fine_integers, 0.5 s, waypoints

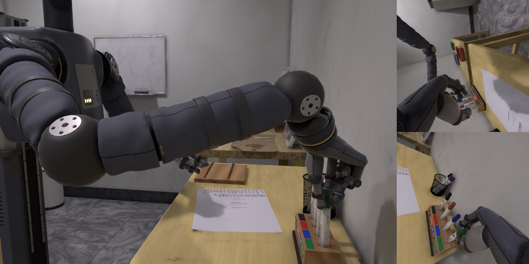R 659 -292 141, 3 8 -100, 78 62 8, 8, tips 16 35 125, 25 58 126, 6 56 125, -10 42 56, -22 42 51. L 417 -11 124, 83 -28 -48, 32 95 -1, 29, tips 15 -25 125, 24 -68 125, 6 -68 125, -10 -40 66, -22 -39 60. Base. Camera 473 -866 354, -7 98 -16, 100 7 0
65863,-29230,14141,-13681,-28221,-1337,764,1620,3454,12463,2490,5803,12621,644,5634,12510,-1047,4241,5604,-2182,4166,5109,41681,-1144,12388,3301,20461,-2041,2851,1479,-2476,12465,2397,-6850,12508,618,-6805,12513,-964,-4032,6634,-2158,-3871,5971,0,0,0

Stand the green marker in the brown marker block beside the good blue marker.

65516,-29154,16604,-13711,-28235,-1299,2859,1554,2473,12460,2428,6984,12510,628,6820,12500,-1045,4084,6191,-2123,3887,5534,41686,-1131,12384,3299,20461,-2046,2865,1455,-2460,12439,2398,-6856,12506,615,-6790,12509,-969,-4001,6591,-2143,-3872,5983,1,1,-2
